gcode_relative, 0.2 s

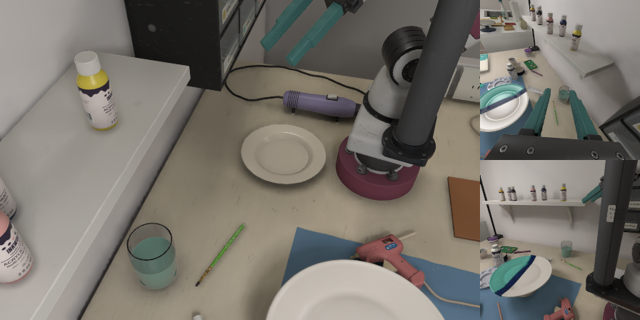R 162 220 392, 37 78 -51, 91 -42 3, 38. Camera -3 730 721, 28 -64 -72, -91 -40 0

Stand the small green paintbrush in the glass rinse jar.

G91 G1 X14.7 Y11.5 Z-31.5 A-4.2 B1.8 C3.1 S30.3
